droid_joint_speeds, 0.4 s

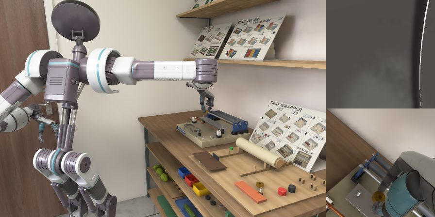R joints 65 91 -58 108 51 -63 73, 603 -652 980, -1 0 -100, 74 -67 -1, 10, tips 22 38 153, 24 81 155, 9 56 79. L joints -25 31 34 130 98 -102 -63, 154 340 844, -37 -28 -89, -25 95 -19, 93, tips 21 -1 153, 30 -115 154, 6 -115 154. Torso joints 496. Base. Camera -1045 -810 1397, 93 27 -24, 28 -96 -2

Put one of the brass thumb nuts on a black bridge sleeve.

[0.01, -0.22, 0.03, -0.10, -0.11, -0.11, 0.02, 1.00, 0.000, 0.000, 0.000, 0.000, 0.000, 0.000, 0.000, 0.000, 0.000, 0.00, 0.00, 0.00, 0.00, 0.00, 0.00, 0.00, 0.22, 0.000, 0.000, 0.000, 0.000, 0.000, 0.000, 0.000, 0.000, 0.000, 0.000, 0.000, 0.000, 0.000]
